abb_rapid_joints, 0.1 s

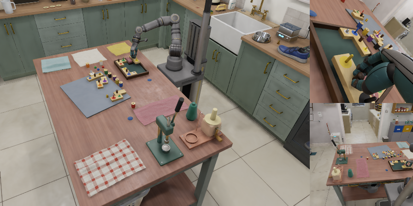R joints 126 49 94 120 -14 50 -56, 351 -173 67, -1 13 -99, 88 48 5, 6, tips 13 30 104, 20 48 105, 6 49 105. Torso joints 522. Base. Camera 1108 1440 1084, -39 -65 -65, -87 49 4
MoveAbsJ [125.8,49.4,93.7,120.2,-14.1,50.2,-55.6], vmax, fine, tool0;
g_MoveTo 6.1;
Set_thumb [12.8,29.6,103.5];
Set_index [20.4,47.6,105.0];
Set_middle [5.6,48.9,104.9];
Set_torso [521.8];
Set_base [0.0,0.0,0.0];

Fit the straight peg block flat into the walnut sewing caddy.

MoveAbsJ [125.5,48.8,93.5,120.1,-14.0,50.1,-54.9], vmax, fine, tool0;
g_MoveTo 0.0;
Set_thumb [13.0,43.5,98.2];
Set_index [18.9,42.4,103.2];
Set_middle [4.9,41.7,101.5];
